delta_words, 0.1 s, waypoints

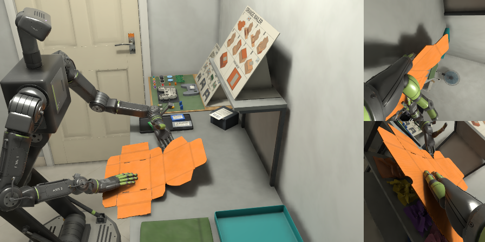R -300 1142 1251, 38 91 15, 71 -39 59, 33, tips 56 103 75, 26 146 94, 4 156 98, -18 146 96, -40 123 85. L -104 967 1459, -10 -31 -95, -61 -74 30, 96, tips 15 36 106, 21 -131 106, 4 -130 108, -12 -131 104, -31 -125 83. Base. Camera 1850, -1 52 86, 100 1 0

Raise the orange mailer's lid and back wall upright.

R left 3 down 15 near 2 tipnear 3 tipleft 3 close 16t499500500i502489511m503486515r500497503l500500500 L left 22 up 5 near 3 tipaway 3 cw 5 tipright 12t500500501i499504503m500500500r500500500l500500500 B500500500
